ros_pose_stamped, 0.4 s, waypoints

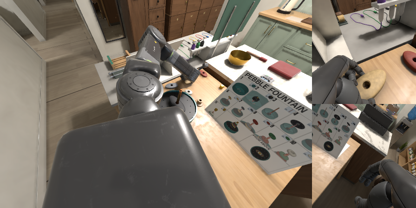R 350 -299 303, -4 13 -99, 94 33 0, 30, tips 15 24 124, 24 69 125, 6 70 125, -10 40 66, -22 40 60. L 433 603 18, 46 8 -88, 16 -99 0, 33, tips 14 -13 124, 15 -79 125, 6 -44 71, -10 -41 63, -21 -40 57. Base. Head 75 56. Camera 9 69 605, 14 53 -83, 96 -26 0
right_pose: {position: {x: 0.3500, y: -0.2985, z: 0.3032}, orientation: {x: -0.576, y: -0.815, z: -0.042, w: 0.057}}
right_gripper: {position: 0.0303}
right_thumb: {thumb_x: 0.0151, thumb_y: 0.0241, thumb_z: 0.1242}
right_index: {index_x: 0.0237, index_y: 0.0692, index_z: 0.1253}
right_middle: {middle_x: 0.0062, middle_y: 0.0695, middle_z: 0.1254}
right_ring: {ring_x: -0.0098, ring_y: 0.0404, ring_z: 0.0657}
right_little: {little_x: -0.0216, little_y: 0.0396, little_z: 0.0595}
left_pose: {position: {x: 0.4331, y: 0.6034, z: 0.0183}, orientation: {x: -0.967, y: -0.078, z: -0.240, w: 0.020}}
left_gripper: {position: 0.0332}
left_thumb: {thumb_x: 0.0144, thumb_y: -0.0129, thumb_z: 0.1242}
left_index: {index_x: 0.0148, index_y: -0.0786, index_z: 0.1252}
left_middle: {middle_x: 0.0061, middle_y: -0.0436, middle_z: 0.0710}
left_ring: {ring_x: -0.0102, ring_y: -0.0405, ring_z: 0.0633}
left_little: {little_x: -0.0211, little_y: -0.0398, little_z: 0.0570}
base: {forward: 0.0000, left: 0.0000, turn_left: 0.000}
head: {pan: 1.305, tilt: 0.983}

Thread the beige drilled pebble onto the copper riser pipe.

right_gripper: {position: 0.0310}
right_thumb: {thumb_x: 0.0150, thumb_y: 0.0235, thumb_z: 0.1239}
right_index: {index_x: 0.0237, index_y: 0.0689, index_z: 0.1253}
right_ring: {ring_x: -0.0098, ring_y: 0.0404, ring_z: 0.0655}
right_little: {little_x: -0.0216, little_y: 0.0397, little_z: 0.0593}
left_pose: {position: {x: 0.4155, y: 0.5771, z: 0.0883}, orientation: {x: -0.970, y: 0.036, z: -0.240, w: -0.009}}
left_gripper: {position: 0.0182}
left_thumb: {thumb_x: 0.0164, thumb_y: -0.0359, thumb_z: 0.1202}
left_index: {index_x: 0.0172, index_y: -0.0561, index_z: 0.1213}
left_middle: {middle_x: 0.0061, middle_y: -0.0437, middle_z: 0.0659}
left_ring: {ring_x: -0.0102, ring_y: -0.0406, ring_z: 0.0594}
left_little: {little_x: -0.0211, little_y: -0.0403, little_z: 0.0541}
base: {forward: 0.0003, left: -0.0001, turn_left: 0.000}
